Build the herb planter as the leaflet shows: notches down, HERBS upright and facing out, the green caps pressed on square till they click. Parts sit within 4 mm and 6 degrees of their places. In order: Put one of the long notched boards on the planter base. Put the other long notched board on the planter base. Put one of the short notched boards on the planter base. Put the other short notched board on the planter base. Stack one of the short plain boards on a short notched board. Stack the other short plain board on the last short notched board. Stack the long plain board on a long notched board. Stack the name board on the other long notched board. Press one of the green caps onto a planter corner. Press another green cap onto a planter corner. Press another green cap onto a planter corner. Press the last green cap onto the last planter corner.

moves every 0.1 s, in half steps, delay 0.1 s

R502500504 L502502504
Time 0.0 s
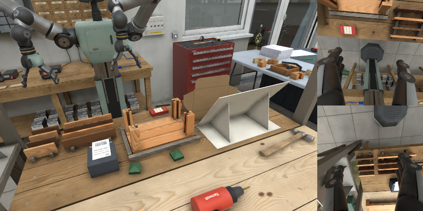C531 R345585459500600500594500534126t500425645i523574647m500574647r477574647e295490512 L452576486500600500406500466126t500576645i523426647m500426647r477426647e497490546

R502496504 L502496504
R500482502e504480498 L502482504e498482498
R500464502e504462498 L500466502e498464498
R502452504e504452498 L500454502e496454500
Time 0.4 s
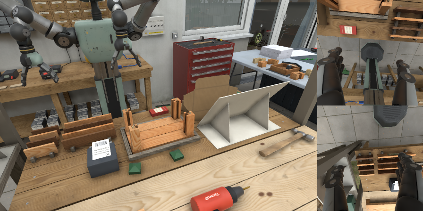C531 R345580459500600500594500534126t500425645i523574647m500574647r477574647e295486512 L452572486500600500406500467126t500576645i523426647m500426647r477426647e497486546

R502452504e506454500 L502452504e496454502
R500454504e506456500 L502454504e496456500
R500460504e504458498 L502460504e498460498
R502466502e504460494 L500466502e500462496
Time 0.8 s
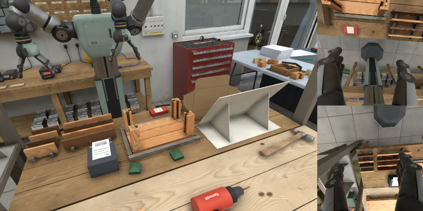C531 R345570459500600500594500534126t500425645i523574647m500574647r477574647e295477512 L452562486500600500406500467126t500576645i523426647m500426647r477426647e496477547

R502478502e502466490 L500480502e500468494
hold
hold
hold
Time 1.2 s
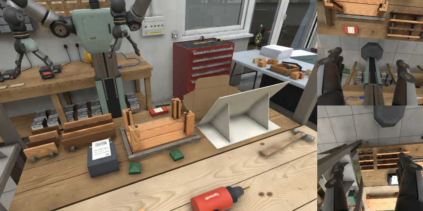C531 R345568459500600500594500534126t500425645i523574647m500574647r477574647e295473511 L452559486500600500406500467126t500576645i523426647m500426647r477426647e497473546

L502498504
hold
B501502499
B505507497
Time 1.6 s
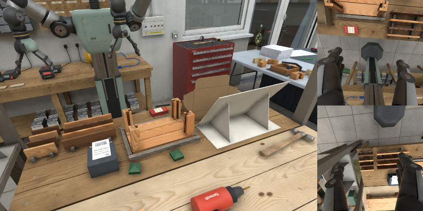C531 R345567459500600500594500534126t500425645i523574647m500574647r477574647e295473512 L452559486500600500406500467126t500576645i523426647m500426647r477426647e497472546

B510515493
B516524489
B522532486
B527539483
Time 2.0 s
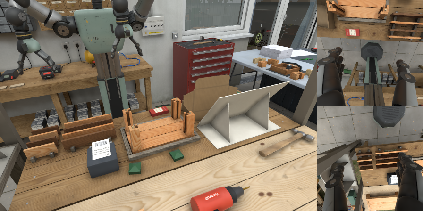C531 R351567458500600500595500531126t500425645i523574647m500574647r477574647e304473511 L460559481500600500405500470126t500576645i523426647m500426647r477426647e507473540

B531544480
B533548477
B536552475
B538554475
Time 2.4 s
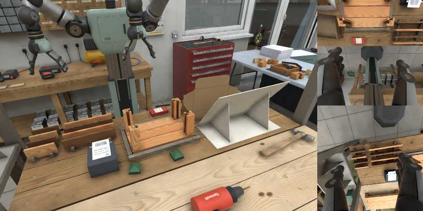C531 R367567453500600500597500524126t500425645i523574647m500574647r477574647e323473511 L477559470500600500403500476126t500576645i523426647m500426647r477426647e527473525

B539555474
B539555474
B537554475
B535551477
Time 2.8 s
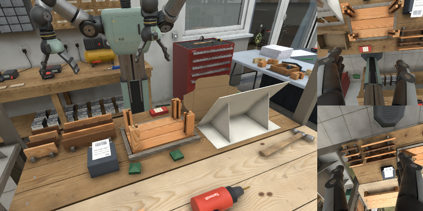C531 R385567448499600500599500517126t500425645i523574647m500574647r477574647e344473509 L496559455500600500401500484126t500576645i523426647m500426647r477426647e550472507

B532546479
B528541481
B523534484
B518527488
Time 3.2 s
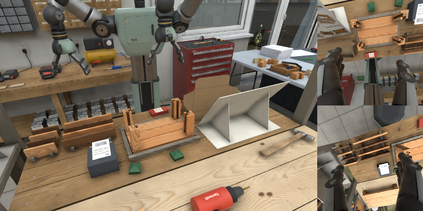C531 R398567443500600500599500511126t500425645i523574647m500574647r477574647e361473506 L509559444500600500401500489126t500576645i523426647m500426647r477426647e566472492

B513519492
B507510495
hold
hold
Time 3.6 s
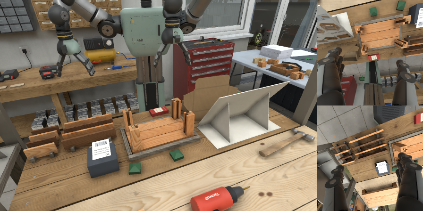C531 R402567441499600500600501509126t500425645i523574647m500574647r477574647e366473505 L513559440500600500400500491126t500576645i523426647m500426647r477426647e570472488

hold
hold
hold
hold
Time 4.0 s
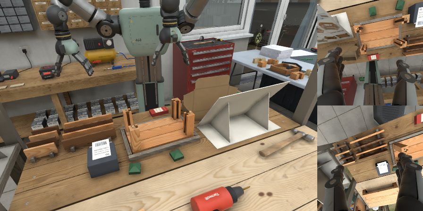C531 R401567441500600500600500509126t500425645i523574647m500574647r477574647e365473504 L512559441500600500400500491126t500576645i523426647m500426647r477426647e570472488

hold
hold
hold
R493500507497498495500t500503500i500497500m500497500r500497500 L513504501t500497500i500503500m500503500r500503500
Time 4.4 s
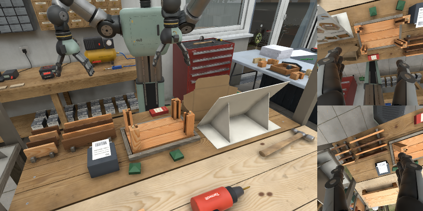C531 R401567441500600500600500509126t500425645i523574647m500574647r477574647e366473505 L512559441500600500400500491126t500576645i523426647m500426647r477426647e570472488

R486498509494496489500t500506500i500494500m500494500r500494500 L529508500t500493500i500507500m500507500r500507500
R475494509489494478500t500509500i500491500m500491500r500491500 L553512497t500490500i500510500m500510500r500510500
R471492508485488468500t500510500i500490500m500490500r500490500 L574516495t500489500i500510500m500510500r500510500
R477498507480482461500t500510500i500489500m500489500r500489500 L591518493t500490500i500510500m500510500r500510500
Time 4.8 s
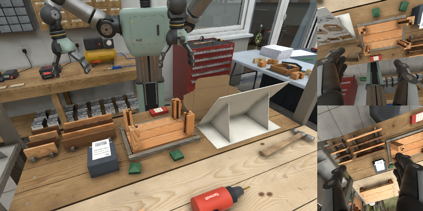C531 R396566442516599493598485515113t500433646i523564647m500564647r477564647e353483515 L522561439500600500400500491112t500566645i523436647m500436647r477436647e577474490

R487502505475476458500t500508500i500489500m500489500r500489500 L600520491t500492500i500510500m500510500r500510500
R500508500474476463500t500506499i500489499m500489499r500489499 L594522491t500494500i500511500m500511500r500511500
R511512496477478468500t500506499i500489499m500489499r500489499e461600530 L586520490t500494500i500511500m500511500r500511500e537510521
R517512494478478474500t500506500i500489500m500489500r500489500e481556528 L580518492t500494500i500511500m500511500r500511500
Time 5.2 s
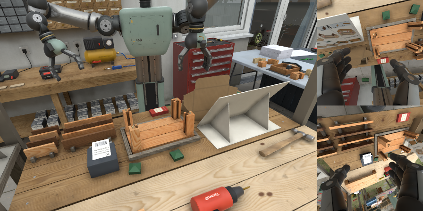C531 R396567441545587482586463536091t500442645i523551646m500551646r477551646e340509526 L542565437500600500400500491092t500558646i523449647m500449647r477449647e588478495

R515518493477478476500t500508499i500489500m500489500r500489500e492520532 L584518493t500493499i500511500m500511500r500511500
R512538489475478479500t500509499i500489500m500489500r500489500 L602522491t500492499i500504500m500504500r500504500
R511558483476476483500t500510500i500488500m500488500r500488500 L616524490t500491500i500505500m500505500r500505500
R518574480480472490500t500510500i500488500m500488500r500488500 L620526487t500490500
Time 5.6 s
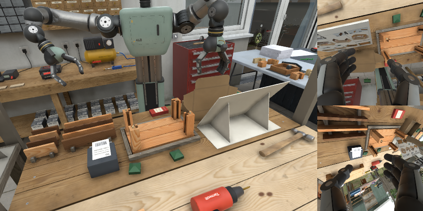C531 R400574438562575477571459557070t500450645i523538646m500538646r477538646e338513530 L563569435500600500400500491075t500550645i523457647m500457647r477457647e597482500

R532580477481468498500t500510500i500488500m500488500r500488500 L612526487t500499500i500502500m500502500r500502500
R546578474482466504500t500510500i500488500m500488500r500488500 L594522489t500491499i500507499m500507499r500507499e519512512
R555572478483460508500t500510500i500488500m500488500r500488500 L572516493t500500499i500501500m500501500r500501500e510506508
R558566484484454513500t500511500i500495500m500495500r500495500e536638399 L549510498t500497500
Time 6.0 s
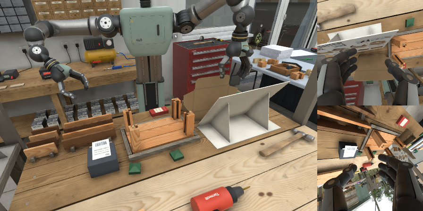C531 R409591432567573485552468579046t500461645i523524647m500524647r477524647e339537516 L584574432500600500400500491064t500544645i523462646m500462646r477462646e602486503

R558556484482448520500t500512500i500495500m500495500r500495500e547584390 L533508501t500498500
R554544483481442528500t500512500i500498500m500498500r500498500e551534389 L519504502
R537532482482446532500t500512500e547498400 L511504502
R517520482484454532500t500505498i500496499m500496499r500496499e537468421 L504502501
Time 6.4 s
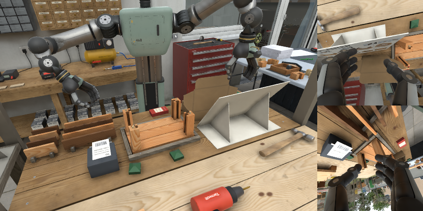C531 R419601428556583500520486597029t500473645i523520647m500520647r477520647e348547494 L589575432500600500400500491064t500542645i523461647m500461647r477461647e603487504

R501514484486462530500t500501500i500499500m500499500r500499500e528448437
R486506482486464530500t500502500e524436450
R474498481488466531500t500503500i500499500m500499500r500499500e526428450
R467494478488468533500t500499500i500501500m500501500r500501500e528428455
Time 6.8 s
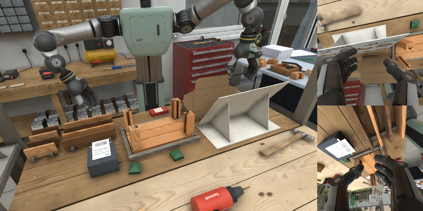C531 R416603424535593505493497600024t500477645i523519646m500519646r477519646e354534483 L589575432500600500400500491064t500542645i523461647m500461647r477460647e603486504

R449502470487468537500t500502500e531432461
R424514461488466541500t500503500i500499500m500499500r500499500e532440465
R412542461491472535500t500509498i500496499m500496499r500496499e527452474
R419576472494484522500t500501500i500501500m500501500r500501500e521472481
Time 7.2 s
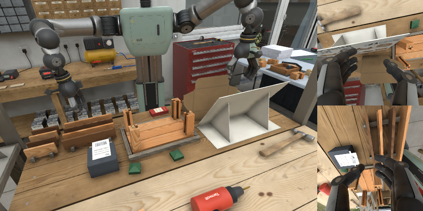C531 R401607416508600502470500595021t500479644i523518646m500518646r477518646e359522477 L589575432500600500400500491064t500542645i523461647m500460647r477460647e603487504

R429590484497492513500e515494485
R442588494498496509500
R457570499497498505500
R470552502
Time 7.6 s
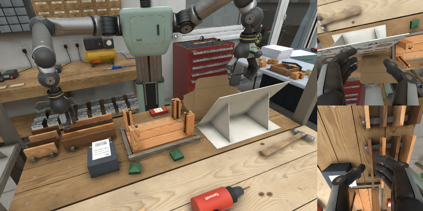C531 R388624413501600501466499594022t500479644i523519646m500519646r477519646e361523475 L589575431500600500400500491064t500542645i523461647m500460647r477460647e603486504

R482532504498500502500
R491518504
R496508503
hold
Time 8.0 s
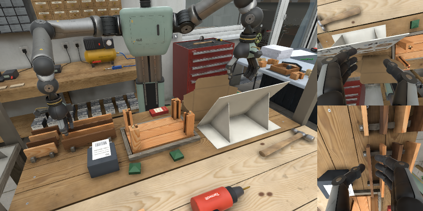C531 R385628413500600501466499594023t500479644i523520646m500520646r477520646e360526475 L589575432500600500400500491064t500542645i523460647m500460647r477460647e603486504

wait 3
L501502504
R501502504 L501502506
hold
hold
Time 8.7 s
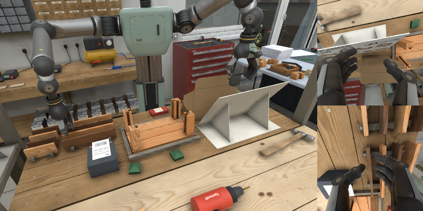C531 R385629413500600501466499594023t500479644i523520646m500520646r477520646e360526476 L589575432500600500400500491064t500542645i523461647m500460647r477460647e603486504

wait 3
R507506503
R515514505
R526528507
R532540508498502502500
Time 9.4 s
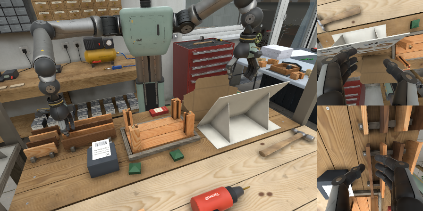C531 R387631414500600501466500594023t500479644i523520646m500520646r477520646e361527474 L589575432500600500400500491064t500542645i523461647m500460647r477460647e603486504

R526546507
R515544505
R505538503
R501528504t500501500i500499500m500499500r500499500
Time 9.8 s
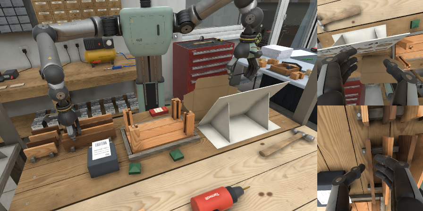C531 R392640414499600500466499594023t500479644i523520646m500520646r477520646e364531472 L589575432500600500400500491064t500542645i523461647m500460647r477460647e603486504

R498516502i500500501m500500501r500500501
R500510502t500507498i500497499m500497499r500497499
R500504502t500502500i500498500m500498500r500498500
Rt500504499i500497499m500497499r500497499
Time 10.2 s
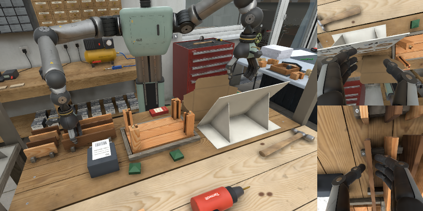C531 R392643414499600500467500594019t500482644i523518646m500518646r477518646e364533472 L589575432500600500400500491064t500542645i523460647m500460647r477460647e603486504

Rt500508498i500495499m500495499r500495499
Rt500500501i500499500m500499500r500499500
Rt500501502i500497501m500497501r500497501
Rt500501502i500497501m500497501r500497501
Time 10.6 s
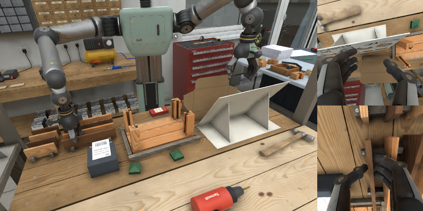C531 R392643414499600500467500594013t500485644i523515646m500515646r477515646e364533472 L589575432500600500400500491064t500542645i523461647m500460647r477460647e603486504

Rt500503501
Rt500505500i500495500m500495500r500495500
Rt500500499i500495500m500495500r500499500
Rt500505498i500497499m500497499r500497499
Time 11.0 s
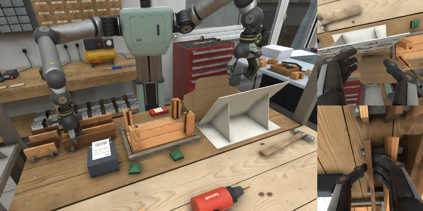C531 R392643414499600500467500594009t500486646i523512647m500512647r477513647e364533472 L589575432500600500400500491064t500542645i523461647m500460647r477460647e603486504

Rt500515493i500493497m500493497r500493497
Rt500525487i500490495m500489495r500488495
Rt500526485i500488494m500488494r500487494
Rt500525486i500487494m500487494r500486494
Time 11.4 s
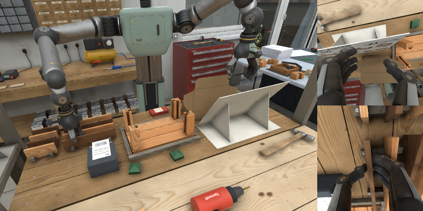C531 R392643415499600500467500594006t500488644i523511646m500512647r477512646e364533472 L589575432500600500400500491064t500542645i523461647m500460647r477460647e603486504

Rt500524487
hold
hold
R500492502504500501500
R500478502509500502500
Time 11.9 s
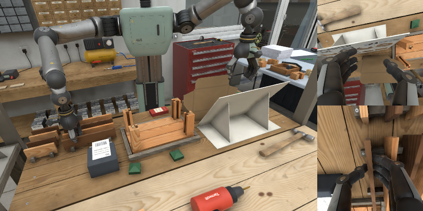C531 R392643415499600502467498594006t500488644i523511646m500512646r477512646e365532471 L589575432500600500400500491064t500542645i523460647m500460647r477460647e603486504

R502458500507500503500
R502438502504500501500
R501416504e499456504
R501402506e494448509
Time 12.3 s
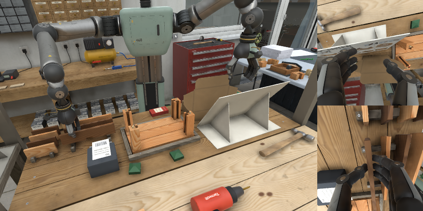C531 R392630414498600505467495594006t500488644i523511646m500512646r477512646e365526471 L589575432500600500400500491064t500542645i523460647m500460647r477460647e603487504

R509396506e496442511
R520396508e504438507
R535404509e518434498
R552414506e529434492
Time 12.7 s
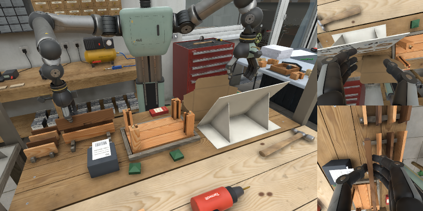C531 R396607415498600505467495594006t500488644i523511646m500512646r477512646e364513474 L589575432500600500400500491064t500542645i523460647m500460647r477460647e603486504

R578442502e548442476
R602468497e562460463
R615488494e570480453
R619498494
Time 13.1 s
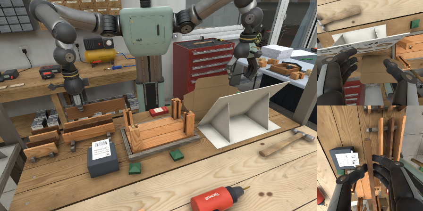C531 R416599415497600505467494594006t500488644i523511646m500512646r477512646e376504467 L589575432500600500400500491064t500542645i523460647m500460647r477460647e603486504

R617500492
R617502492502500498500e581496459 L499502504
R617502494e595484464
R615500494e597486468
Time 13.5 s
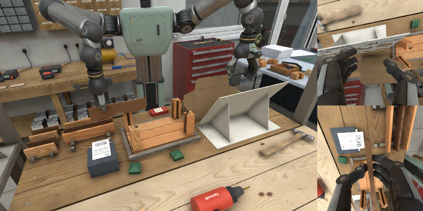C531 R442599413498600506467494594006t500488644i523511646m500512646r477512646e393502459 L589575432500600500400500491064t500542645i523460647m500460647r477460647e603487504

R617498492e598500469
R615502492e597510474
R613504493e600508481
R609500494
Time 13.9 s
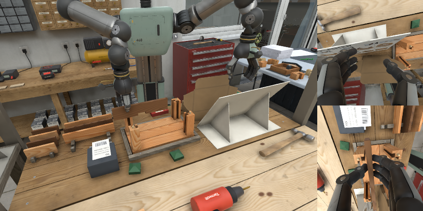C531 R467599411498600506467494594006t500488644i523511646m500512646r477512646e415503453 L589575432500600500400500491064t500542645i523460647m500460647r477460647e603486504

R595500497500500498500
R575504497
R545512499
R520520500
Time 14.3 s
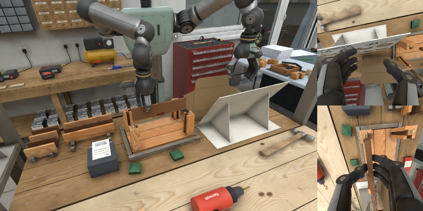C531 R484600410498600506467494594006t500488644i523511646m500512646r477512646e431506452 L589575432500600500400500491064t500542645i523460647m500460647r477460647e603486504

R504516501
R498510502500500498500t500523488m500486493
R496504503
hold
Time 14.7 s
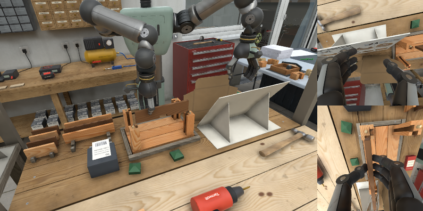C531 R485603409499600506467494594006t500488644i523511646m500512646r477512646e432507452 L589575432500600500400500491064t500542645i523460647m500460647r477460647e603486504

hold
hold
hold
hold
R495500503
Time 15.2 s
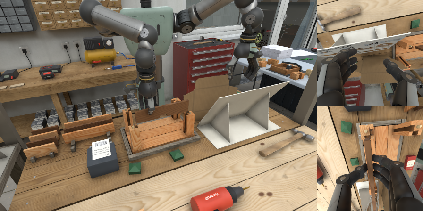C531 R485603409499600506467494594006t500488644i523511646m500512646r477512646e432507452 L589575432500600500400500491064t500542645i523460647m500460647r477460647e603486504

R495500503
R495500503
hold
hold
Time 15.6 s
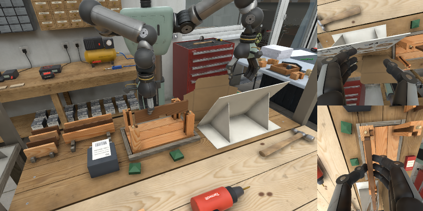C531 R485603409499600506467494594006t500488644i523511646m500512646r477512646e431507452 L589575432500600500400500491064t500542645i523460647m500460647r477460647e603486504

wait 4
R496504503500500498500
R496508503
R496510503t500523489m500486494r500485493
R498510502
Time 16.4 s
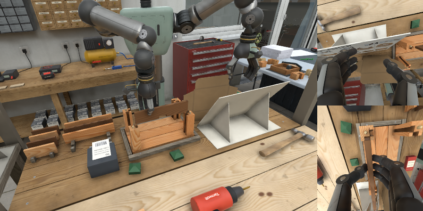C531 R485604409499600506467494594006t500488644i523511646m500512646r477512646e431508451 L589575432500600500400500491064t500542645i523460647m500460647r477460647e603486504

R498512502
R498512502
R496512503
R496512503
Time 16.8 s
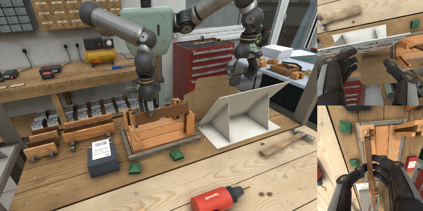C531 R485606409499600506466494594006t500488644i523511646m500512646r477512646e431509451 L589575432500600500400500491064t500542645i523460647m500460647r477460647e603486504

R496512503
R496512503
R496512503
R498512502
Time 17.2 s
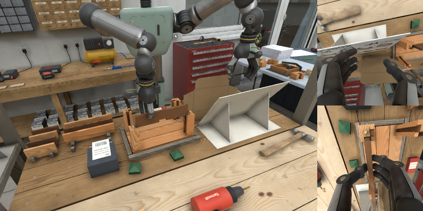C531 R485609409499600506466494594006t500488644i523511646m500512646r477512646e431511451 L589575432500600500400500491064t500542645i523460647m500460647r477460647e603486504

R498512502
R496512503
R496508503
hold
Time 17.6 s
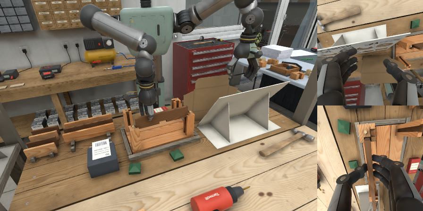C531 R485611409499600506467494594006t500488644i523511646m500512646r477512646e431512450 L589575432500600500400500491064t500542645i523460647m500460647r477460647e603486504

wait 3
R498510502
R498522502
R496542503
R496558503
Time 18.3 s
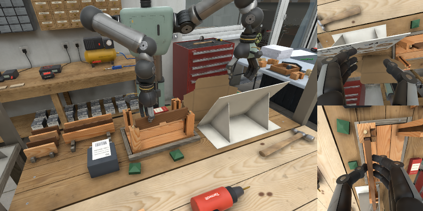C531 R485615409499600506467494594006t500488644i523511646m500512646r477512646e432515450 L589575432500600500400500491064t500542645i523460647m500460647r477460647e603486504

R496568503
R498570500
R498566500
R498558500
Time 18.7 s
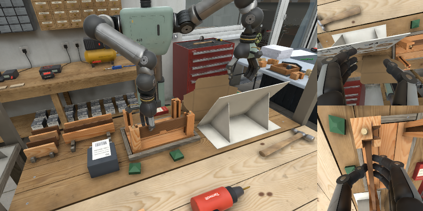C531 R485629410499600506467494594006t500488644i523511646m500512646r477512646e434525449 L589575432500600500400500491064t500542645i523460647m500460647r477460647e603486504

R496544501
R498530502
R498518500
R498510500
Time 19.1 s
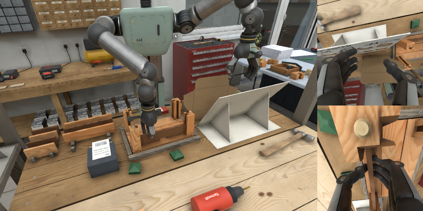C531 R485638410499600506467494594006t500488644i523512646m500512646r477512646e435530449 L589575432500600500400500491064t500542645i523460647m500460647r477460647e603486504

hold
hold
hold
R498502500500502500500t500512495i500493497m500492497r500492497
Rt500499500i500499500m500499500r500499500
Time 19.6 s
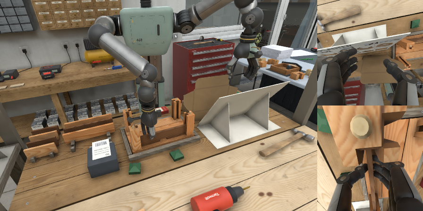C531 R485638409499600506467494594006t500488644i523512646m500512646r477512646e436530449 L589575432500600500400500491064t500542645i523460647m500460647r477460647e603486504

Ri500501500m500501500r500501500
Rt500499500
Rt500499500i500501500m500500499
R496500503t500499500m500501500r500500499
R496488503t500495500i500504500m500504500r500504500
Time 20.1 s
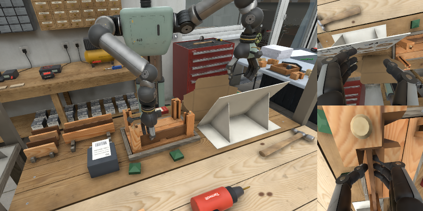C531 R485638409499600506467494594010t500486645i523514647m500514647r477515647e436530449 L589575432500600500400500491064t500542645i523460647m500460647r477460647e603486504

R498470502t500492500i500506500m500507500r500507500
R499444504m500505500r500506500
R497420505t500496500i500503500m500502500r500502500
R491404506
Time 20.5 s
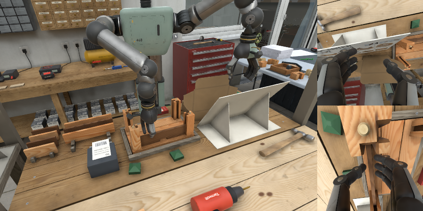C531 R485629409499600505467495594022t500480645i523519647m500520647r477520647e433522449 L589575432500600500400500491064t500542645i523460647m500460647r477460647e603486504

R481402508e473432508
R446422515e445436509
R409448525500500500500
R384476530
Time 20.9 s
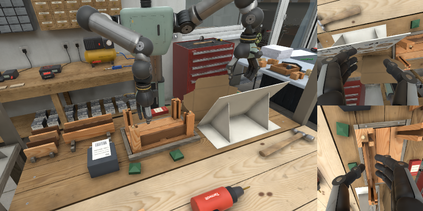C531 R477610411499600505467495594022t500479645i523520647m500519647r477520647e419509451 L590575432500600500400500491064t500542645i523460647m500460647r477460647e603487504

R372494533498498500500
R372506535
R375510536500500500500
R376516534500500498500e394500542
